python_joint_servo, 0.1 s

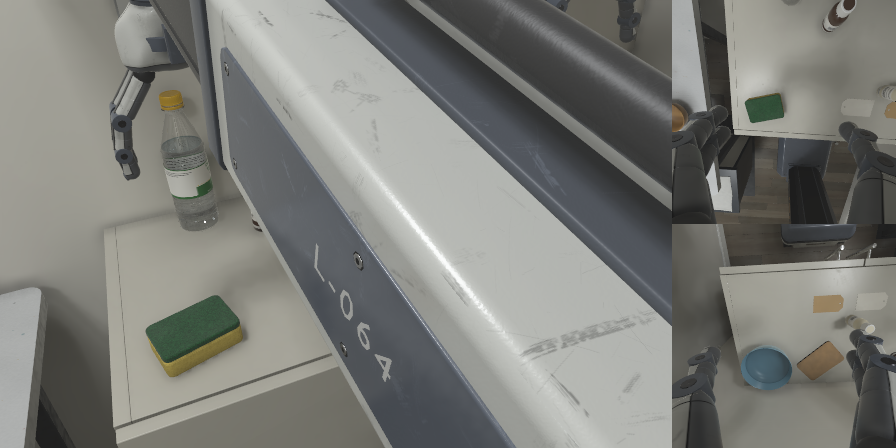R joints 8 110 185 0 -110 -98, 616 -245 276, 0 0 -100, 0 100 0, 126, tips 0 -75 146, 12 74 147, -12 74 147. L joints 6 105 178 0 -102 85, 640 232 230, 6 0 -100, 2 -100 0, 113, tips 0 66 146, 12 -64 147, -12 -64 147. Torso joints 608. Camera 116 268 458, 78 -28 -56, -37 -93 -5
right.servo_j([0.132, 1.915, 0.185, 0.000, -1.916, -1.703])
right.gripper.move(0.126)
right.move_thumb(0.000, -0.075, 0.146)
right.move_index(0.012, 0.074, 0.147)
right.move_middle(-0.012, 0.074, 0.147)
left.servo_j([0.106, 1.838, 0.178, 0.002, -1.775, 1.484])
left.gripper.move(0.113)
left.move_thumb(0.000, 0.066, 0.146)
left.move_index(0.012, -0.064, 0.147)
left.move_middle(-0.012, -0.064, 0.147)
torso.move(0.608)

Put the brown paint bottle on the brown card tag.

right.servo_j([0.204, 1.910, 0.192, 0.000, -1.911, -1.775])
left.servo_j([0.059, 1.789, 0.164, 0.001, -1.591, 1.570])
left.gripper.move(0.098)
left.move_thumb(0.000, 0.059, 0.145)
left.move_index(0.012, -0.054, 0.147)
left.move_middle(-0.012, -0.054, 0.147)
